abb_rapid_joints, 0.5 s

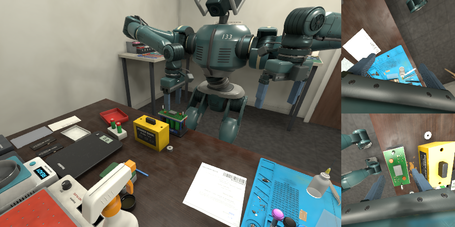R joints 107 19 -109 101 -76 75 -12, 420 -34 133, 0 0 -100, 100 -1 0, 68. L joints 127 67 -115 111 -74 94 -89, 401 323 231, 0 -1 -100, -76 65 -1, 110. Torso joints 309. Base. Camera 950 316 436, -72 -49 -48, -57 82 0
T_ROB_R: MoveAbsJ [107.1,19.1,-108.7,101.1,-76.3,74.8,-12.2], vmax, fine, tool0;
T_ROB_R: g_MoveTo 67.7;
T_ROB_L: MoveAbsJ [127.1,67.2,-114.7,111.1,-73.6,94.1,-89.3], vmax, fine, tool0;
T_ROB_L: g_MoveTo 110.0;
Set_torso [309.2];
Set_base [0.0,0.0,0.0];

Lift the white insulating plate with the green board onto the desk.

T_ROB_R: MoveAbsJ [104.5,18.8,-110.5,101.1,-79.0,72.5,-11.6], vmax, fine, tool0;
Set_base [0.1,0.0,0.0];
